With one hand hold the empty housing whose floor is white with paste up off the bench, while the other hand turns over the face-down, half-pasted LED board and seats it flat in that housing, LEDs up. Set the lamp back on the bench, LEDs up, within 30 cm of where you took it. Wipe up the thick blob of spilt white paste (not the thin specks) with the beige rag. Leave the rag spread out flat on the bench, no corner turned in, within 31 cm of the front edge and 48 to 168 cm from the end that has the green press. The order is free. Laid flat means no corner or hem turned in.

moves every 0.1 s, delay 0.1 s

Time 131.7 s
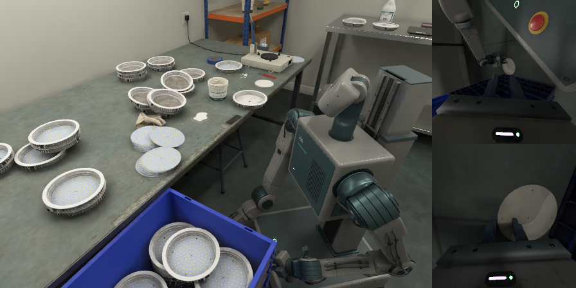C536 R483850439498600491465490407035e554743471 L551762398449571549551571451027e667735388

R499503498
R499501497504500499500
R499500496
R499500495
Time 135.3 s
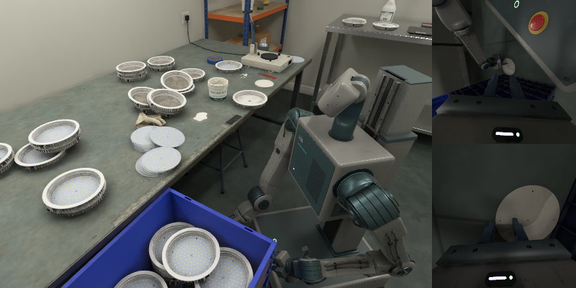C536 R483850438500600496465496407036e550741468 L551762398449571549551571451027e667735387

R499496497
R499494497498500500500
R499492497
R500491499497500500500
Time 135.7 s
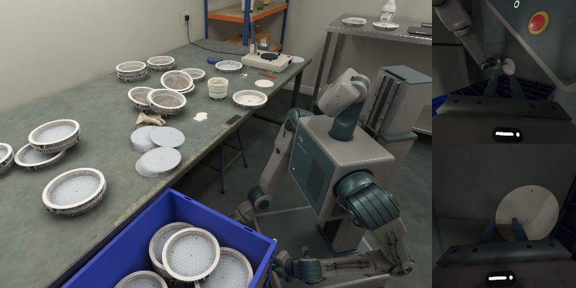C536 R482849438500600495465496407035e550741468 L551762398449571549551571451027e667735388

R500490500
R500490500497501500500
R499489499497501500500
R499490499
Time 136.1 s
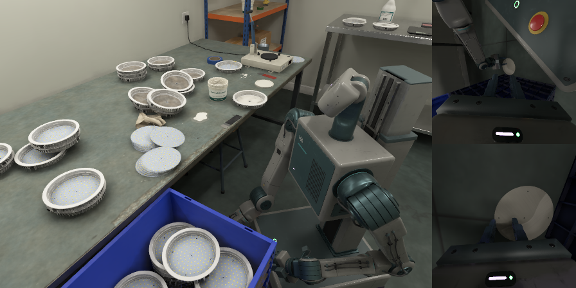C536 R482846437500600493465493407035e553742469 L551762398449571549551571451027e667735388

R499490499497500499500
R499490498
R498490498497500499500
R499490498
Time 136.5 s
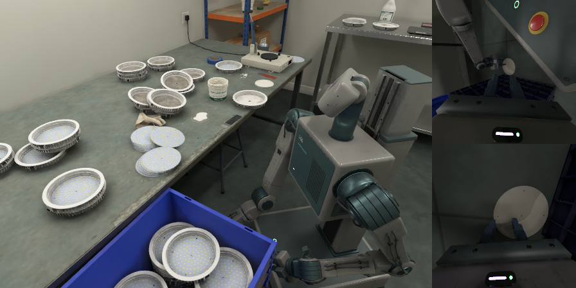C536 R482843437501599489464490407035e555743469 L551762398449571549551571451027e667735388

R498490498497501500500
R499490498
R498490498497501500500
R499491498
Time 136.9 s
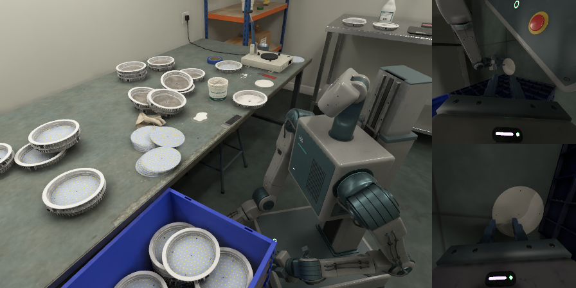C536 R481840436501599487463488408035e557744470 L551762398449571549551571451027e667735388

R498491498497500500500
R499493498
R499494499498500500500
hold
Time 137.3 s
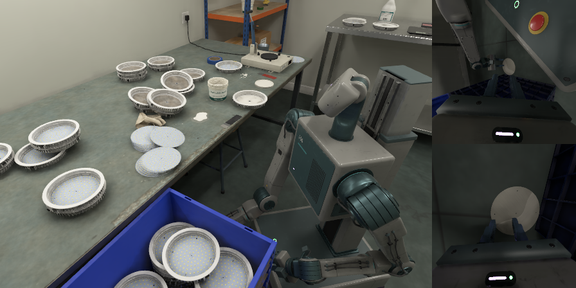C536 R481838435501599484463486408035e557744470 L551762398449571549551571451027e667735388

hold
hold
hold
R501502501501500500500
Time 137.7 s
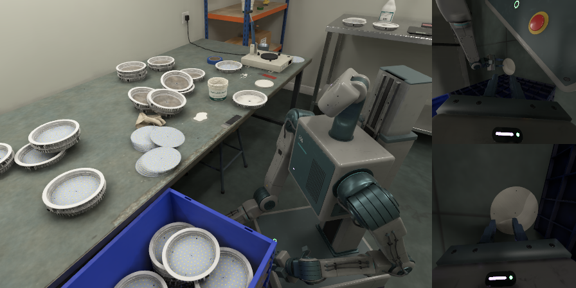C536 R481837435501599483463485408035e558744471 L551762398449571549551571451027e667735388

R502507503502500501500
R503516506503500502500
R505523509504499503500
R505526510504499503500
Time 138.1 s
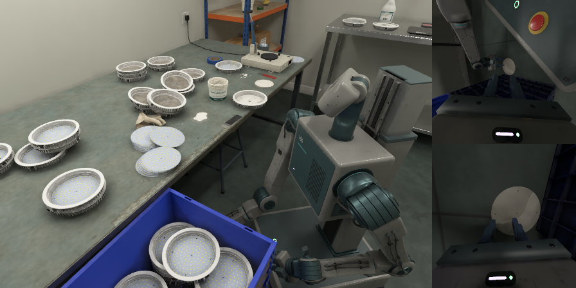C536 R481840436500599485463487408035e557744471 L551762398449571549551571451027e667735388

R506526509504499503500
R504521507504499502500
R503516503504499501500
R500509500
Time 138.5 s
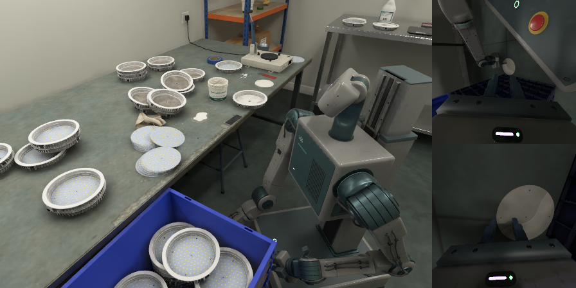C536 R483848439498599489464489407035e555743471 L551762398449571549551571451027e667735388

R499505498502500500500
R499502497
R499500496
R498499496
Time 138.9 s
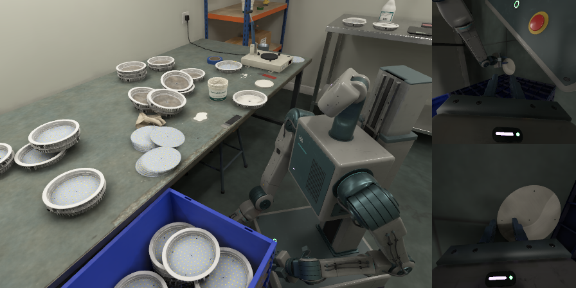C536 R483851439498600492465492407035e552742470 L551762398449571549551571451027e667735388

R499499496
R499499497
R499498496500500500500
R499497496
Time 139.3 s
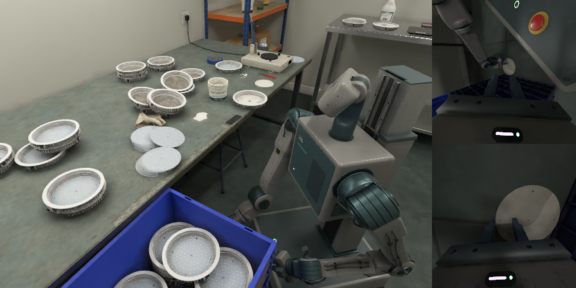C536 R483851438498600493464493407036e550741469 L551762398449571549551571451027e667735388

R499496496501500500500
R498495496501500499500
R498494495
R498494495501500499500
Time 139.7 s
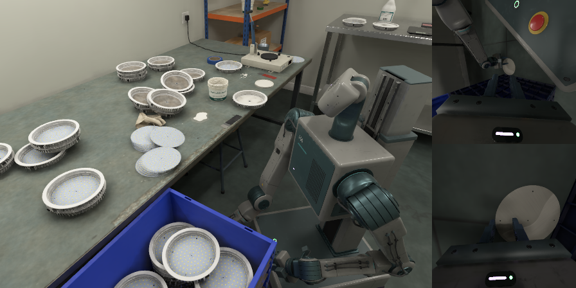C536 R483851438499600494464494407037e550741468 L551762398449571549551571451027e667735388

R498493495
hold
R497494495499499500500
hold
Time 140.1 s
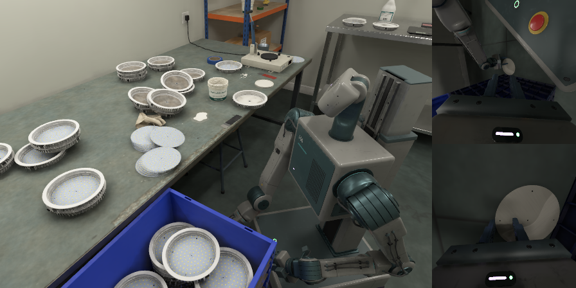C536 R483850438500600496464497407037e549740468 L551762398449571549551571451027e667735387

hold
hold
R498496495
R498495495498500501500
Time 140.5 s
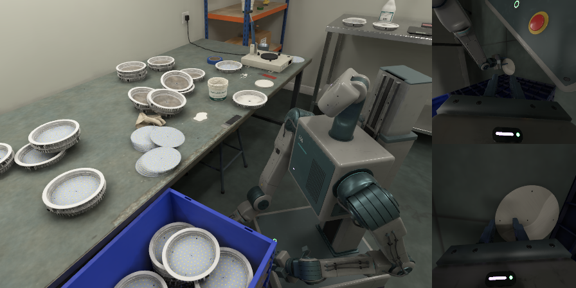C536 R483849438501600497464497407038e549740468 L551762398449571549551571451027e667735387

R498494495496500501500
R498493495495500501500
R500494500495500501500
R500493500495500501500
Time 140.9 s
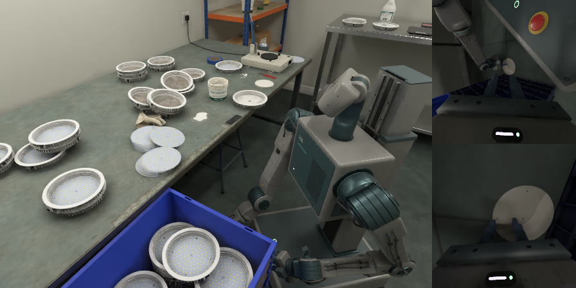C536 R482848436500600493464494407035e551741468 L551762397449571549551571451027e667735387

R500494500496500501500
R499495500497500501500
hold
hold
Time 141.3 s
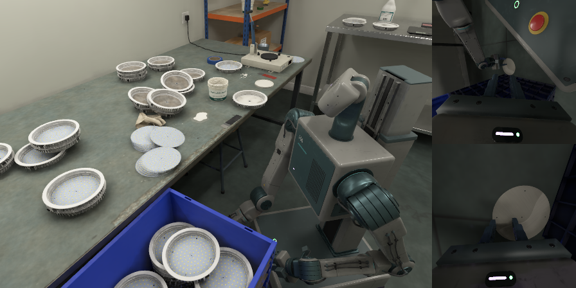C536 R482846436499599489465489407035e553743469 L551762398449571549551571451027e667735388

hold
R501501502500498501500
R501503505500495501500
R502507508501492501500
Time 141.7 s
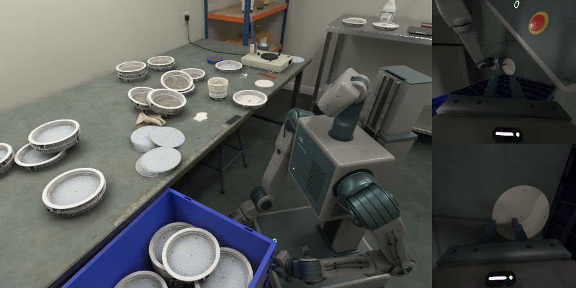C536 R482846436499599489465489407035e554743469 L551762398449571549551571451027e667735388

R502509509502491501500
R502510508502492501500
R501509505502494501500
R500506501
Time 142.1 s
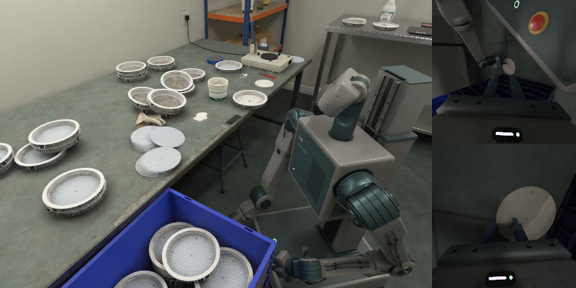C536 R482849439499600490474490404035e552742471 L551762398449571549551571451027e667735388

R499503498
R499501496501499500500
R499500496501500500500
R500500496
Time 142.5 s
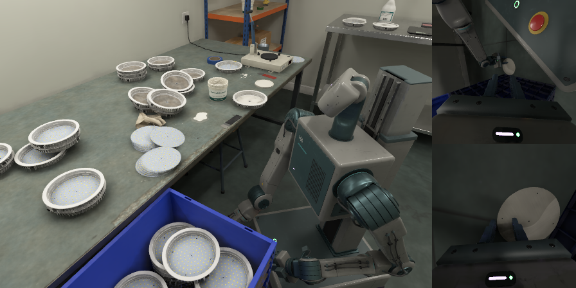C536 R482851439499600491476491403035e550741470 L551762398449571549551571451027e667735388

R499499496
R499499496
hold
hold
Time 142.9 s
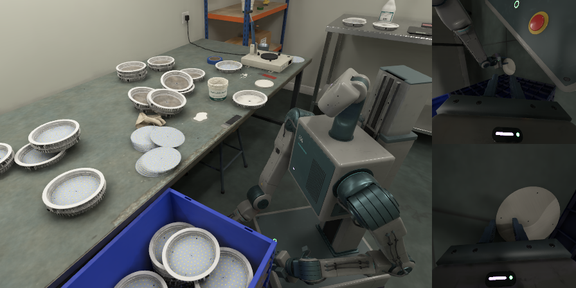C536 R482851438499600493476492403036e549741469 L551762398449571549551571451027e667735388

R499498497
R499497497499500503500
R499495497499500506500
R500494498498501511500
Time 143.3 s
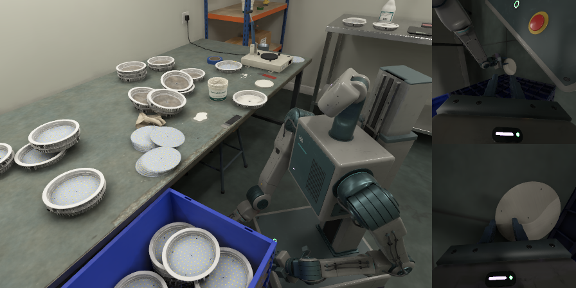C536 R482851437498600492476492403036e549740469 L551762398449571549551571451027e667735387

R500493499498502514500
R501494501499504516500
R499493500500506516500
R499493500500510512500
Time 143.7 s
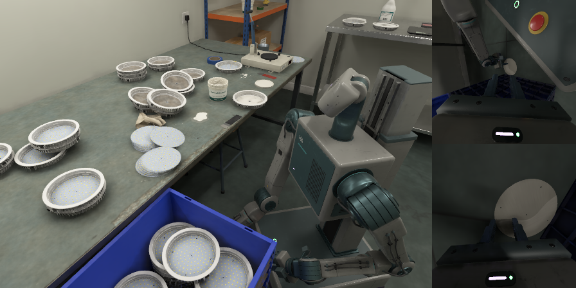C536 R482849437485598491476487404035e560745469 L551762398449571549551571451027e667735387

R498493501500513507500
R498494502498513504500
R499495502496512503500
R499495501494507502500
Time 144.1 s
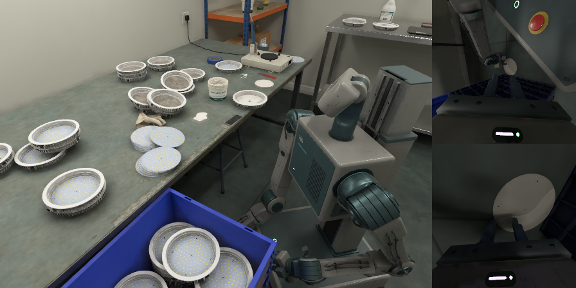C536 R481848437474596493466484407035e567746469 L551762398449571549551571451027e667735388

R499495501492504502500
R500494500491501501500
R501495501490500501500
R500495500
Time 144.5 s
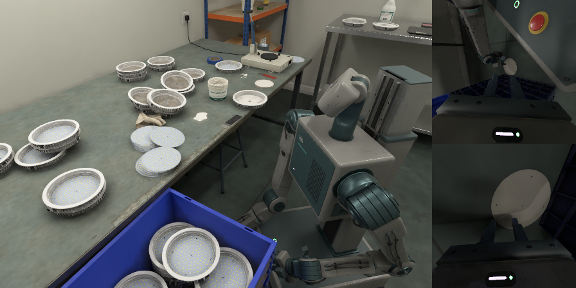C536 R481846437472595487460476411035e570747471 L551762398449571549551571451027e667735388

hold
hold
hold
hold
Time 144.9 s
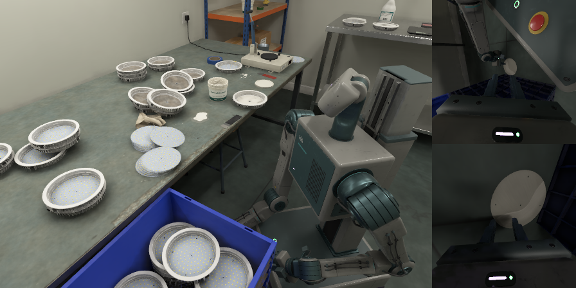C536 R481845437471594481461471413035e571748473 L551762398449571549551571451027e667735388

R502500500500501498500
R505501500501502495500
R510504500502505490500
R514506500504506485500
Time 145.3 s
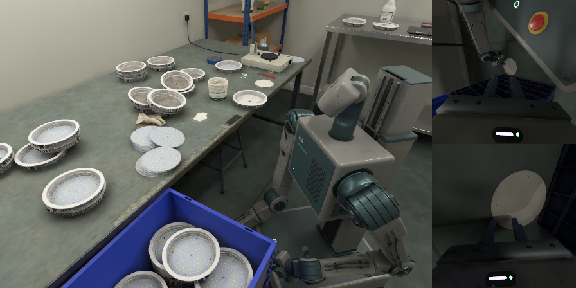C536 R482846437473595482459472413035e570748473 L551762398449571549551571451027e667735388

R516507499505507483500
R515508499505507483500
R511508498505505487500
R506507498504503491500
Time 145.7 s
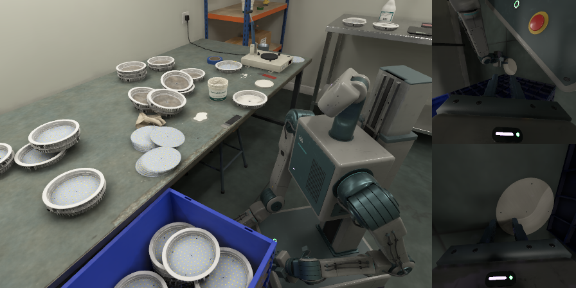C536 R486848437488598488450483415035e565746470 L551762398449571549551571451027e667735388

R502505497503502495500
R500504497502501497500
R499502497
R498501497501500499500
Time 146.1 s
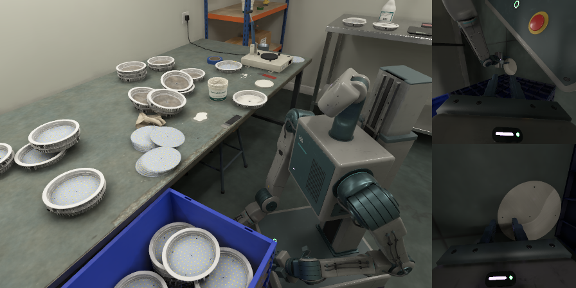C536 R488851437495600492446491416035e559744469 L551762398449571549551571451027e667735388

R498500497
R497499496
hold
R498499497
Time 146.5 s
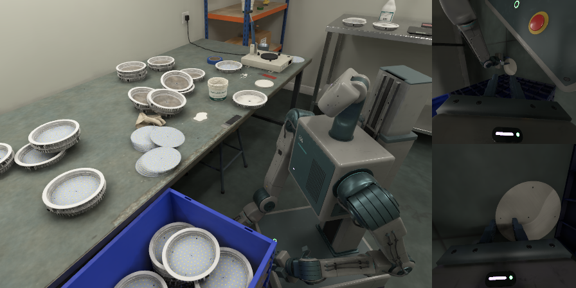C536 R487851436496600493446492416036e557743468 L551762398449571549551571451027e667735388

hold
hold
R498498498
R498497498500500500500
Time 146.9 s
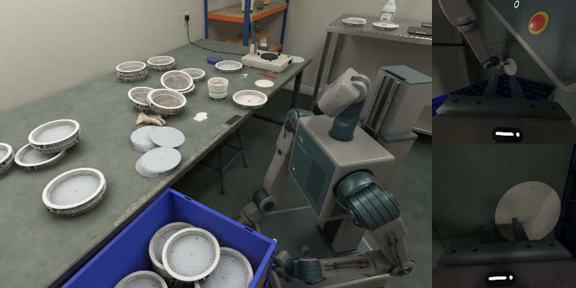C536 R487851435497600494446493416037e556743467 L551762398449571549551571451027e667735388

R498496498501500500500
R498495498502500499500
R498494497
hold
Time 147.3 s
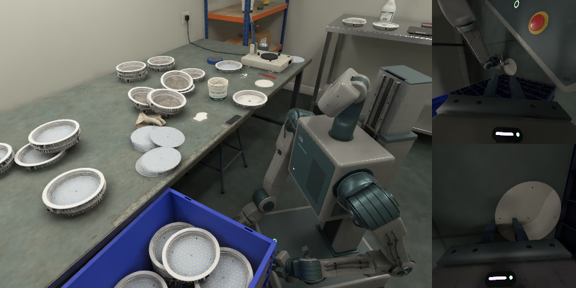C536 R487851435498600495446495416036e555742467 L551762398449571549551571451027e667735387

hold
hold
hold
R498497498497500499500
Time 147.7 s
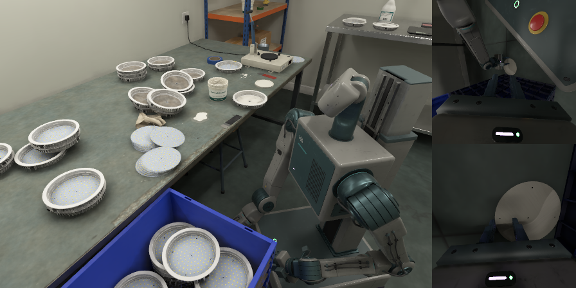C536 R487850435499600497446496416037e555742466 L551762398449571549551571451027e667735387

R498497498495500496500
R498496498492499494500
R498496498491499493500
R498497498491499493500
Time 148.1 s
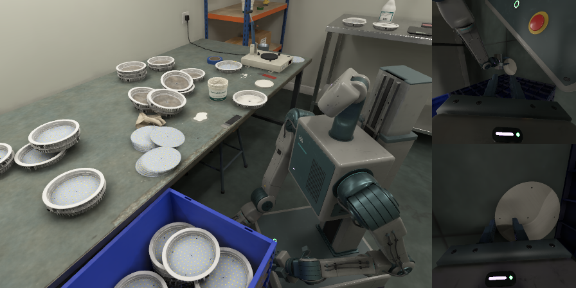C536 R487850435502600493446496416037e553742467 L551762398449571549551571451027e667735387

R498497497491500494500
R498497497493500496500
hold
hold
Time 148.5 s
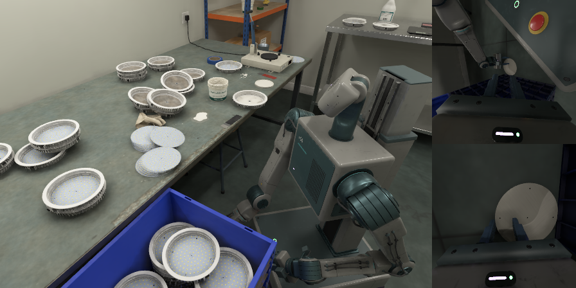C536 R487850435510598485446493416037e548741470 L551762398449571549551571451027e667735388

hold
hold
R499497497499498501500
R500497497498495501500
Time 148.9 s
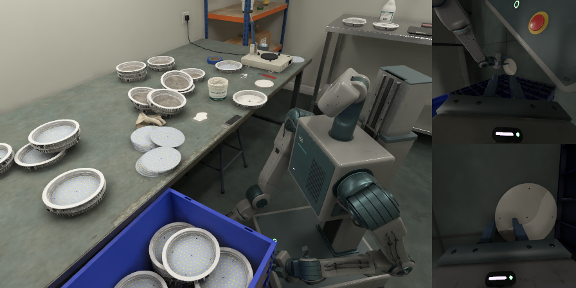C536 R487849435511598484446492416037e548740470 L551762398449571549551571451027e667735388

R500496497496493502500
R501496497494493503500
R500495498493494503500
R500494498493495504500
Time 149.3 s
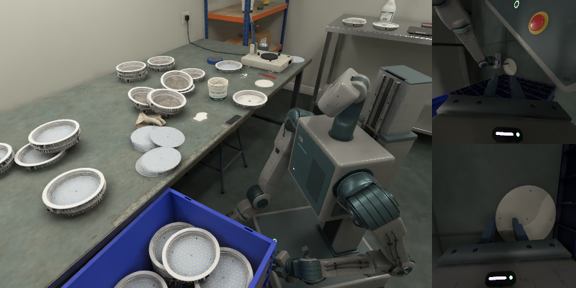C536 R487849435511598482451489413037e549741471 L551762398449571549551571451027e667735388

R499494498493497504500
R499495498493498504500
R499496498494500503500
R499497498496500502500
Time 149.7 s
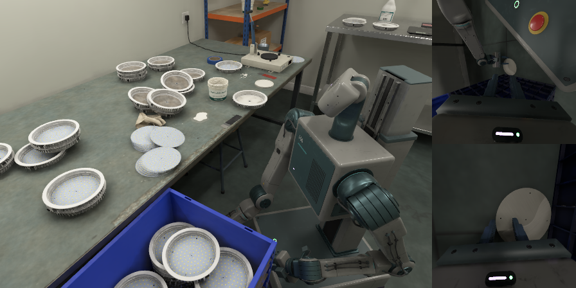C536 R487848435509597476455482412037e553743473 L551762398449571549551571451027e667735388

hold
hold
hold
R498496498497500502500
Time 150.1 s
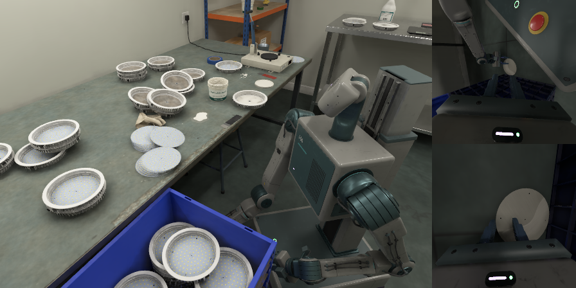C536 R488848435508596473456479413037e554744474 L551762398449571549551571451027e667735388

R498495498495500503500
R498494498493500504500
R499494498493500504500
R499494498492500504500
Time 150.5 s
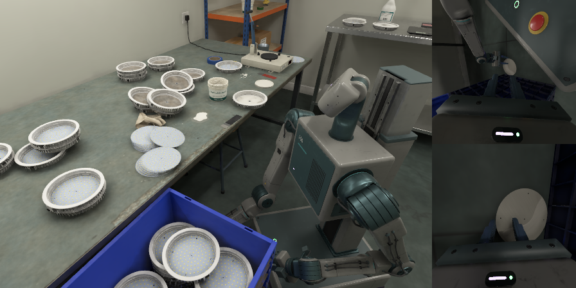C536 R487847435505595469456474414037e557745476 L551762398449571549551571451027e667735388

R499494498492500504500
R499494498492500504500
R499494498492501504500
R498493498492501504500
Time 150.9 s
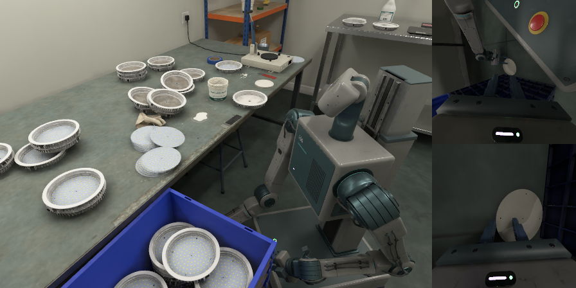C536 R487846435503593463457467416037e560746477 L551762398449571549551571451027e667735388

R499494498493500504500
R499495498495500503500
hold
hold
